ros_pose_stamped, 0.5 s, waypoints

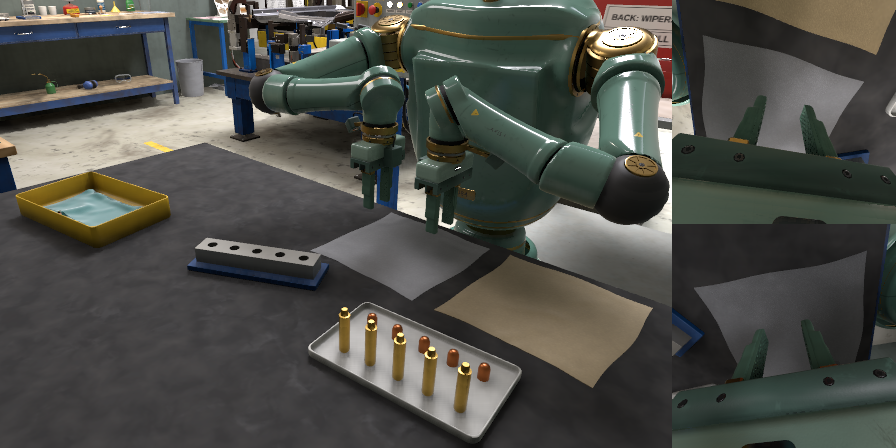R 373 -71 91, 1 0 -100, -100 -1 -1, 41. L 379 79 92, 0 0 -100, 100 0 0, 41. Base. Camera 1104 507 486, -65 -62 -44, -69 73 0
right_pose: {position: {x: 0.3727, y: -0.0715, z: 0.0910}, orientation: {x: -0.710, y: 0.704, z: -0.001, w: 0.004}}
right_gripper: {position: 0.0406}
left_pose: {position: {x: 0.3793, y: 0.0793, z: 0.0921}, orientation: {x: -0.706, y: -0.708, z: -0.001, w: 0.001}}
left_gripper: {position: 0.0413}
base: {forward: 0.0000, left: 0.0000, turn_left: 0.000}

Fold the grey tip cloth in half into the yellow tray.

right_pose: {position: {x: 0.3727, y: -0.0723, z: 0.0909}, orientation: {x: -0.710, y: 0.704, z: 0.000, w: 0.004}}
left_pose: {position: {x: 0.3793, y: 0.0784, z: 0.0922}, orientation: {x: -0.706, y: -0.708, z: -0.002, w: 0.002}}
base: {forward: 0.0000, left: 0.0105, turn_left: 0.000}
